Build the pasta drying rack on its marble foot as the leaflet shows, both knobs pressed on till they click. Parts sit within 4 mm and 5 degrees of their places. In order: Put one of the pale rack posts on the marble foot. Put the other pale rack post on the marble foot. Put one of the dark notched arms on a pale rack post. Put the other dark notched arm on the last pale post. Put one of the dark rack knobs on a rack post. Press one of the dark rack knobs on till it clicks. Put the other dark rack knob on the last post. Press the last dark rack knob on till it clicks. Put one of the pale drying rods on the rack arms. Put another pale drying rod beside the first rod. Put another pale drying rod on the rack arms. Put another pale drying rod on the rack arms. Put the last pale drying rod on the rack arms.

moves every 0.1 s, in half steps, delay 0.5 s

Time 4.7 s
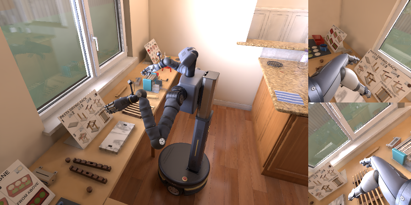C534 R483677634433546442446524581096t515488623i521606624m504606625r487607622l472604602e564690701 L432676512442559556571503570095t515512623i521394624m504394625r487393622l472396602e507710458

hold
R500496500 L500496500
R500488500e500488500 L500488500e500488500
R500476500e500474500 L500476500e502476499
R500464500e500464500 L500464500e500464500
R502454499e498458501 L502454499e496456499
R502450499e496454499 L502450499e494452500
R500456500e498458501 L500456500e497456499
R500460500e500460500 L500460500e500460500
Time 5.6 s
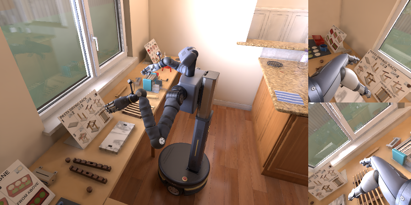C534 R483676634433546442446524581096t515488623i521606624m504606625r487607622l472604602e564689701 L432675512442559556571503570095t515512623i521394624m504394625r487393622l472396602e506709458

R500460500e500460500 L500460500e500460500
R500460500e500462500 L500462500e501462502
R500460500e500462500 L500460500e500460500
R500460500e500460500 L500458500e500458500
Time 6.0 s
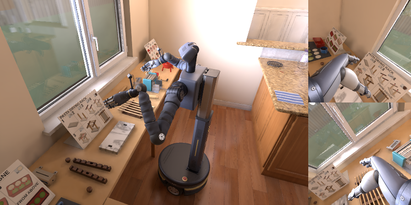C534 R483666634433546442446524581096t515488623i521606624m504606625r487607622l472604602e564680701 L432665512442559556571503570095t515512623i521394624m504394625r487393622l472396602e506700457

R500458500e500458500 L500458500e500458500
R500458500e500458500 L500458500e500458500
R501458502e502458499 L501458502e500460500
R501458502e503458501 L500458500e500458500
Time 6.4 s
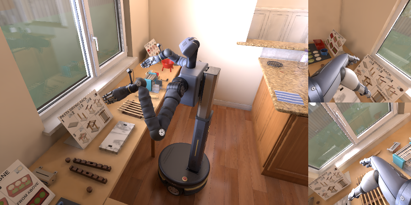C534 R483657634433546442446524581096t515488623i521606624m504606625r487607622l472604602e564671701 L432656512442559556571503570095t515512623i521394624m504394625r487393622l472396602e505691457

R500460500e502460499 L500462500e502462499
R500460500e500460500 L502460499e502460499
R500460500e500460500 L502460499e500460500
R502462499e500462500 L500462500e500462500
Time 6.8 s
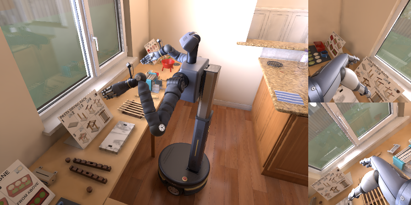C534 R483648634433546442446524581096t515488623i521606624m504606625r487607622l472604602e564662701 L432647512442559556571503570095t515512623i521394624m504394625r487393622l472396602e505682457

R502470499e504466501 L500470500e505468503
R500482500e506476500 L500480500e508478504
hold
R500498500
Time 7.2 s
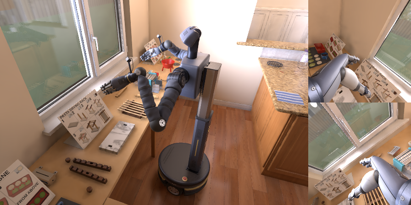C534 R483639634433546442446524581096t515488623i521606624m504606625r487607622l472604602e564653701 L432638512442559556571503570095t515512623i521394624m504394625r487393622l472396602e506673457

R500498500
hold
hold
hold
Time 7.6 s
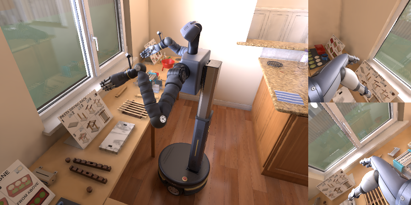C534 R483634634433546442446524581096t515488623i521606624m504606625r487607622l472604602e564646701 L432633512442559556571503570095t515512623i521394624m504394625r487393622l472396602e506667458

Lr500504501
Li501500500m501500500r500524499l501512505
Li502500500m502500500r501557481l505543504
Li502500500r502558455l507562480
Lr503535451l505548456
Lr501510470l502519459
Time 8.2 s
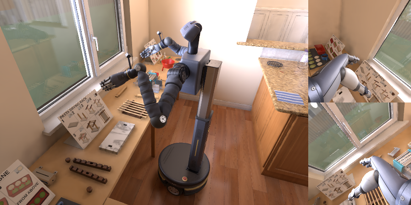C534 R483634634433546442446524581096t515488623i521606624m504606625r487607622l472604602e565646701 L432633512442559556571503570095t515512623i521394624m504394625r487393622l472396602e507667458

Lr501501490l500501478
Ll500499493
Lr500499496l501499496
Rr500497501 Lr500499496
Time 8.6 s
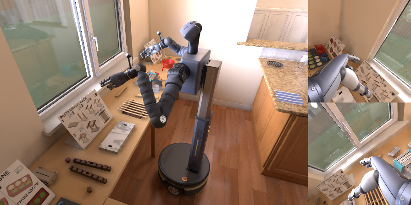C534 R483634634433546442446524581096t515488623i521606624m504606625r487607622l472604602e565646701 L432633512442559556571503570095t515512623i523395624m506394625r489451600l477442604e507667458

Ri501500500m501500500r500476499l501488505 Lr500500498
Ri502500500m502500500r501442481l505457504 Lr500500499
Ri502500500r502442455l507438480
Rr503465451l505452456
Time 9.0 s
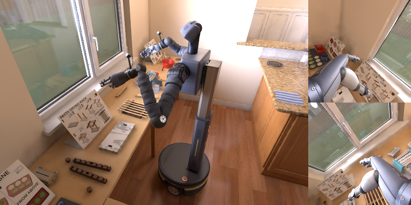C534 R483634634433546442446524581096t515488623i521606624m504606625r487607622l472604602e565646701 L432633512442559556571503570095t515512623i523394624m506394625r490461570l478462562e507667458

Rl502481459
Rl500499478
Rr500500495l501501493
Rr500501496l501501496 B500500498
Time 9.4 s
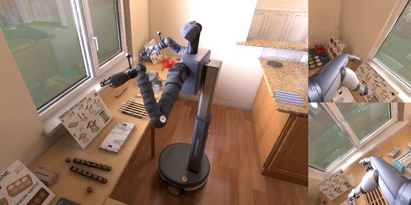C534 R483634634433546442446524581096t515488623i522605624m505606625r487588622l473595606e565646701 L432633512442559556571503570095t515512623i523394624m506394625r490460567l479461559e507667458

Rl501500498 B500500491
Rl500500499 B500500479
L501500504 B500500464
R501500504 L500498506 B500500451
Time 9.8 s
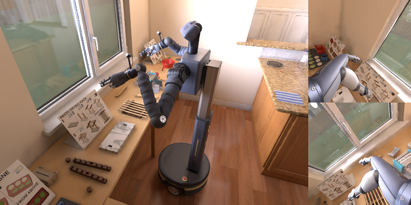C534 R483634634433546442446524581096t515488623i523606624m506606625r490539570l478538563e565646701 L432633512442559556571503570095t515512623i523394624m506394625r490460567l479461559e507667458

B500500441
R503500503 B500500434
R503500501 L501500502 B500500428
B500500424
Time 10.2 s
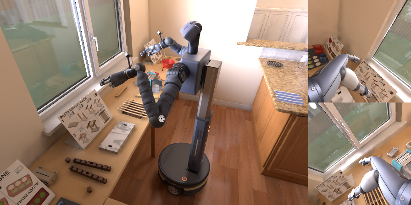C534 R485634636432546444449524582096t515488623i523606624m506606625r490540567l479539560e568646701 L431633516444559558573503568095t515512623i523394624m506394625r490460567l479461559e504667460

B500500423
R503500501 B500500426
B500500431
B500500437
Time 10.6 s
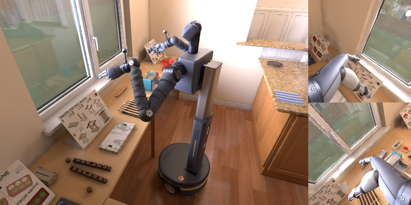C534 R498634652423546456463524590096t515488623i523606624m506606625r490540566l479539560e591646702 L424633542454559566583503555095t515512623i523394624m506394625r490460567l479461559e487666474

B500500446
B500500458
R497500499 L499500496 B500500471
B500500484
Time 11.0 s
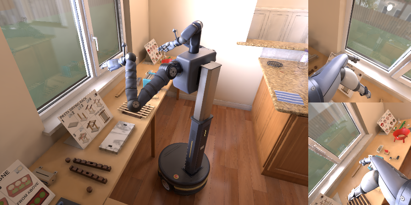C534 R519634668415546474484524596096t515488623i523606624m506606625r490540566l479539560e621646696 L423633578470559575594503535095t515512623i523394624m506394625r490460567l479461559e468666497

R495498497 L498500494 B501500492
B503500489
B505500476
R501502504 L502500506 B508500460
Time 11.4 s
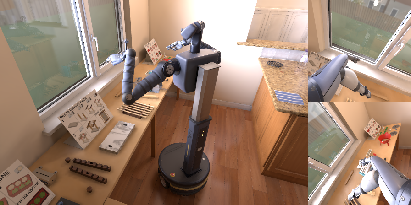C534 R537634677412546488500524597096t515488623i523606624m506606625r490540566l479539560e642646687 L427633604483559579598503519095t515512623i523394624m506394625r490460567l479461559e458666516

B510499448
R506502504 B513499439
R505500503 L502500506 B514499432
L501500502 B515499427
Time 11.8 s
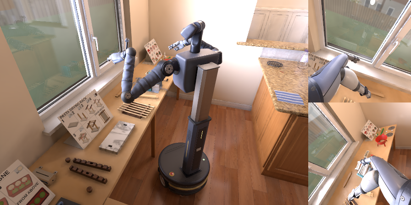C534 R541634678412546492504524597096t515488623i523606624m506606625r490540566l479539560e646646685 L428633609486559580599503516095t515512623i523394624m506394625r490460567l479461559e456667522

B516499424
B516499425
B515499428
B514499433
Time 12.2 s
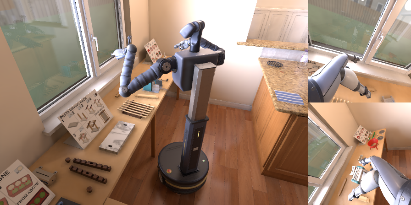C534 R556634687411546505518524595096t515488623i523606624m506606625r490540566l479539560e661646678 L434633635498559581600503501095t515512623i523394624m506394625r490460567l479461559e449666544

B513499440
B510499450
B508499462
R497500497 B505500475
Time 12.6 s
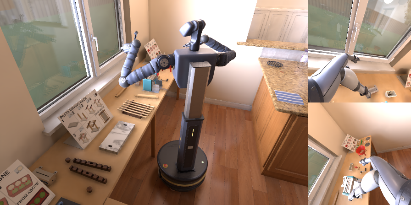C534 R581634695415546524538524589096t515488623i523606624m506606625r490540566l479539560e681646664 L451633672515559579598503479095t515512623i523394624m506394625r490460567l479461559e445666579

L496500495 B503500489
R496498499 L494500496
hold
R497500499
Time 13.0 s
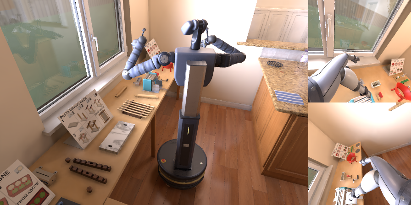C534 R602634698420546539554524581096t515488623i523606624m506606625r490540566l479539560e695646649 L470633699530559575592503462095t515512623i523394624m506394625r490460567l479461559e448666609

hold
hold
hold
hold
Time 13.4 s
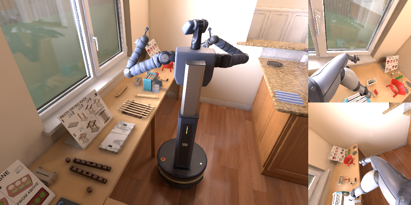C534 R608634699422546543558524578096t515488623i523606624m506606625r490540566l479539560e698646645 L476633705533559574590503457095t515512623i523394624m506394625r490460567l479461559e450666616

hold
L497524490492500502500t500494501i500510501m500507500
L494550481484498508500t500488501i500515501m500512500
L489574474474498511500t500488501i500513500m500512500
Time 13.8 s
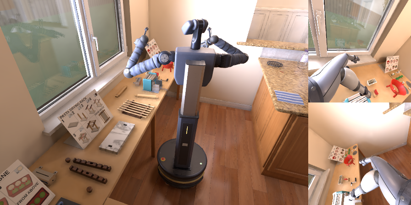C534 R607634698422546543558524578096t515488623i523606624m506606625r490540566l479539560e698646645 L475633704533559574590503457095t515512623i523394624m506394625r490460567l479461559e450667616

L487590468468498513500t500487500i501511500m500512500
L483598468466498513500t500488500i501510500m500512500e510518455
L479600469466496513500t500489500i500505500m500511500e510510453
L475600475465496514500t500495500i500504500m500505500e507504456
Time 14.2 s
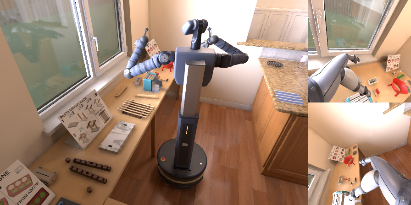C534 R607634698422546543557524578096t515488623i523606624m506606625r490540566l479539560e698646645 L475635704533561573590502457095t515511624i523398625m506396625r490460567l479461559e450667615

L472600480465498514500t500499500i500501500m501500500e505498463
L466600486465498514500t500494500i500505500m500503500r500500498e498492469
L461600490466496513500t500499500i500501500m500502500r500500499e495486478
L456598495466496513500t500494500i500503500m500504500e489480491
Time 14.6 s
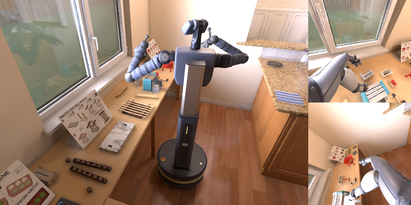C534 R607634698422546543557524578096t515488623i523606624m506606625r490540566l479539560e698646645 L472654697526577558591501459064t515494624i524415625m506413625r490460567l479461559e453673607

L451596499468498513500t500502500i500499500m500499500r500500501e488476502
L446594507468498513500t500502500m500499500e483474514
L441592513470496512500i500498500e482470527
L437586521472496511500
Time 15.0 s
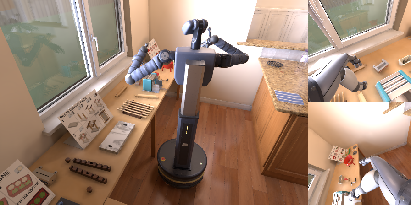C534 R607634698422546543557524578096t515488623i523606624m506606625r490540566l479539560e698646645 L464679691515593534592500461051t515486624i524420625m506419625r490460566l479461559e454673599

L435582526472498511500
L432580529474498511500
L430578531476498510500
L430574529476498510500
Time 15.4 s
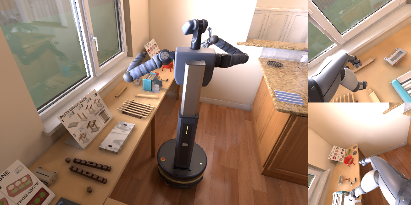C534 R607634698422546543558524578096t515488623i523606624m506606625r490540566l479539560e698646645 L453700691506599511593499463051t515487624i524420625m506419625r490460566l479461559e451668599

L430570529478498511500
L432572529478498511500
L438576529480498509500
L451574523483500506500
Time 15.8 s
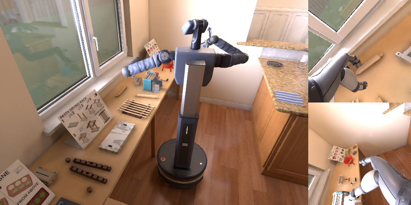C534 R607634698422546543558524578096t515488623i523606624m506606625r490540566l479539560e698646645 L440716695499600493593499464052t515487624i524419625m506419625r490460566l479461559e447661610

L463570514487500506500
L478554505493500504500
L493538498
L499522498
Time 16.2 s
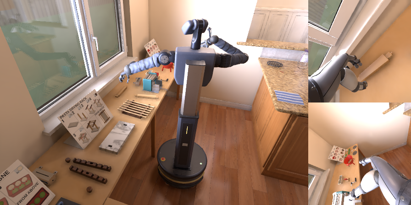C534 R607634698422546543558524578096t515488623i523606624m506606625r490540566l479539560e698646645 L422734700491596473594500467052t515487624i524419625m506419625r490460566l479461559e450664625

L502510499500502500500
hold
hold
hold
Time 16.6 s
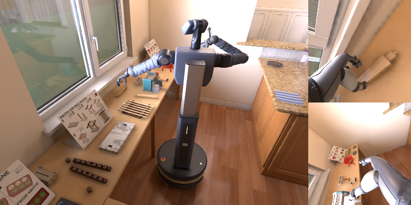C534 R607634699422546543558524578096t515488623i523606624m506606625r490540566l479539560e698646645 L414746702488593464595500467052t515487624i524419625m506419625r490460566l479461559e458674635

hold
L500516494
L501532489
L500540487500498500500
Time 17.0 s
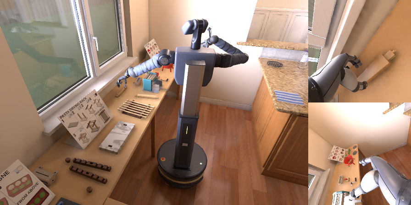C534 R607634698422546543557524578096t515488623i523606624m506606625r490540566l479539560e698646645 L415748702488593464594500466052t515487624i524419625m506419625r490460566l479461559e459675636

L499538490
L498530492
L498520494
L499510496
hold
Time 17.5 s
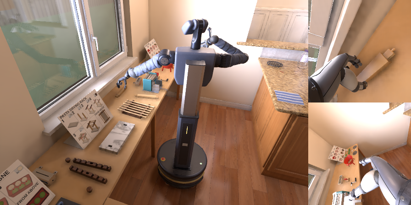C534 R607634698422546543557524578096t515488623i523606624m506606625r490540566l479539560e698646645 L414751701488593464594500466052t515487624i524419625m506419625r490460566l479461559e460677636

hold
hold
Lt500495500i500505500m500505500
hold
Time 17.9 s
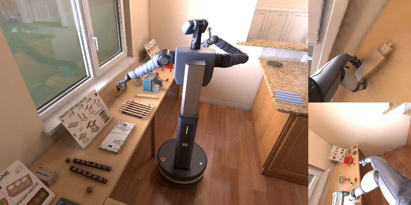C534 R607634698422546543558524578096t515488623i523606624m506606625r490540566l479539560e698646645 L414758699488593464595500467052t515487624i524419625m506419625r490460566l479461559e462679637

Lt500495500i500505500m500505500
Lt500496500i500505500m500505500
Lt500496500i500505500m500505500
Lt500496500i500505500m500505500
Lt500500499i500501500m500501500
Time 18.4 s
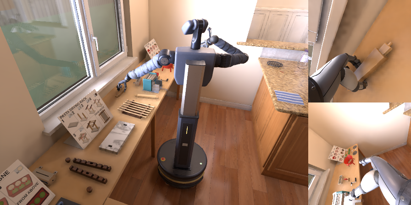C534 R607634698422546543557524578096t515488623i523606624m506606625r490540566l479539560e698646645 L414759699488593465594500467047t515485624i524422625m506422625r490460566l479461559e462680637

Lt500492498i499503499m500503498r500500499
Lt501484497i499507499m500506498r500500497l500500497
Lt501479496i499509498m500509497
L500490500i499510498r500500497
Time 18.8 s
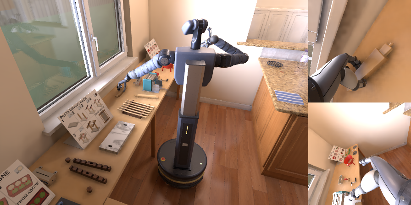C534 R607634698422546543557524578096t515488623i523606624m506606625r490540566l479539560e698646645 L414759699488593465594500467038t515481625i524428626m506427626r490460566l479461559e462680637

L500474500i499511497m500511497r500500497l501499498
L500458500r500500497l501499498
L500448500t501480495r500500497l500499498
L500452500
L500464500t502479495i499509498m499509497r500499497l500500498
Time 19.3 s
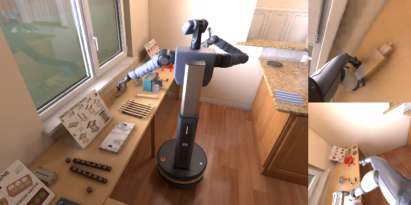C534 R607634698422546543557524578096t515488623i523606624m506606625r490540566l479539560e698646645 L414759699488593465594500467035t515478624i524428626m506428625r490460564l479461557e462680637

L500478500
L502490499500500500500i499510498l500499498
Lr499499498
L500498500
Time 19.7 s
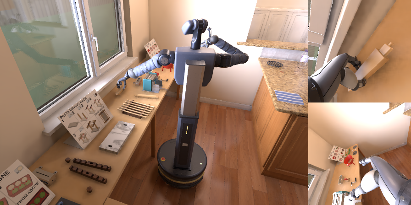C534 R607634698422546543557524578096t515488623i523606624m506606625r490540566l479539560e698646645 L414750699488593465594500467034t515479624i524429625m507429625r491460560l479459554e459676634

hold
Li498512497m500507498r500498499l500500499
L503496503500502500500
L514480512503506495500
